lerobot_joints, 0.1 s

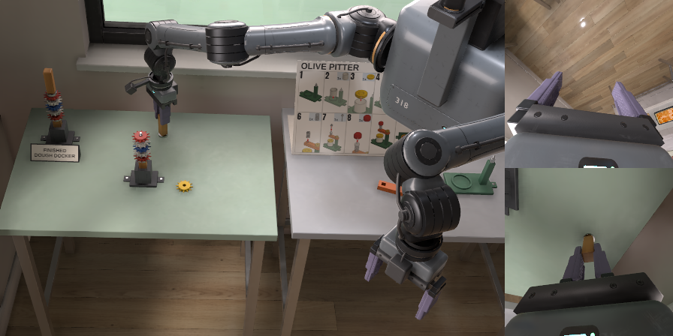R joints 94 27 117 79 63 9 -5, 318 -681 72, 0 0 -100, -21 -98 0, 21. L joints 136 10 -145 58 -84 60 119, 593 245 461, 0 0 -100, 0 100 0, 94. Torso joints 538. Base. Camera 1263 458 1390, -54 -44 -72, -69 72 7
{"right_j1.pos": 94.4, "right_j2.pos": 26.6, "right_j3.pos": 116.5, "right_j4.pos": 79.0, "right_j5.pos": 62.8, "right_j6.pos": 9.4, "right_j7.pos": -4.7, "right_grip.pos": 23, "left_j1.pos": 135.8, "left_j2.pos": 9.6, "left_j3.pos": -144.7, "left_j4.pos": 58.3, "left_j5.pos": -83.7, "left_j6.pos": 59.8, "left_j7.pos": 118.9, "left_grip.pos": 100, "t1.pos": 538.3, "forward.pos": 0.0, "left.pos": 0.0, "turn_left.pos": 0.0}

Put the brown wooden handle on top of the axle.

{"right_j1.pos": 95.1, "right_j2.pos": 26.4, "right_j3.pos": 115.8, "right_j4.pos": 79.4, "right_j5.pos": 63.2, "right_j6.pos": 9.7, "right_j7.pos": -4.8, "right_grip.pos": 18, "left_j1.pos": 135.8, "left_j2.pos": 9.6, "left_j3.pos": -144.7, "left_j4.pos": 58.3, "left_j5.pos": -83.6, "left_j6.pos": 59.8, "left_j7.pos": 119.0, "left_grip.pos": 100, "t1.pos": 538.5, "forward.pos": 0.0, "left.pos": 0.1, "turn_left.pos": 0.0}
